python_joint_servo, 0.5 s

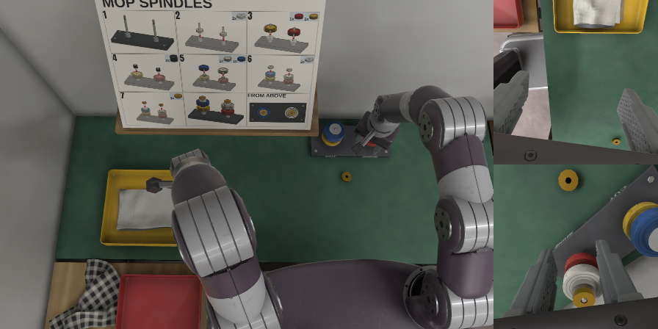R joints -2 45 26 84 -1 25 40, 480 -176 139, 0 -1 -100, 60 80 -1, 42. L joints 17 2 21 129 0 29 -123, 307 266 309, -1 0 -100, 96 -27 -1, 93. Torso joints 839. Base. Camera 55 184 1287, 32 -2 -95, -8 -100 -1
right.servo_j([-0.034, 0.784, 0.455, 1.471, -0.015, 0.432, 0.697])
right.gripper.move(0.042)
left.servo_j([0.304, 0.032, 0.363, 2.247, 0.001, 0.504, -2.145])
left.gripper.move(0.093)
torso.move(0.839)
base.move(0.000, 0.000, 0.000)

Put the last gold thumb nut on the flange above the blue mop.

right.servo_j([-0.094, 0.789, 0.518, 1.520, -0.028, 0.314, 0.394])
